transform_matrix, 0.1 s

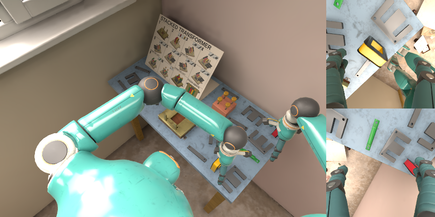R 501 -309 135, 0 0 -100, 98 21 0, 126, tips 0 -75 146, 12 74 147, -12 74 147. L 328 -162 100, -1 1 -100, -93 -36 0, 126, tips 0 75 145, 12 -74 147, -12 -74 147. Base. Camera 13 -138 916, 44 32 -84, 51 -86 -6
right matrix: -0.211 0.977 -0.002 0.501 0.977 0.211 0.000 -0.309 0.001 -0.002 -1.000 0.135; gripper: 0.126; thumb: 0.000 -0.075 0.146; index: 0.012 0.074 0.147; middle: -0.012 0.074 0.147
left matrix: 0.361 -0.932 -0.006 0.328 -0.932 -0.361 0.005 -0.162 -0.007 0.003 -1.000 0.100; gripper: 0.126; thumb: 0.000 0.075 0.145; index: 0.012 -0.074 0.147; middle: -0.012 -0.074 0.147
base: 0.000 0.000 0.000

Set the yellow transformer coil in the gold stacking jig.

right matrix: -0.211 0.977 -0.003 0.501 0.977 0.211 -0.001 -0.308 0.000 -0.003 -1.000 0.135
left matrix: 0.361 -0.932 -0.006 0.329 -0.932 -0.361 0.004 -0.161 -0.006 0.004 -1.000 0.100
base: 0.002 -0.007 0.004
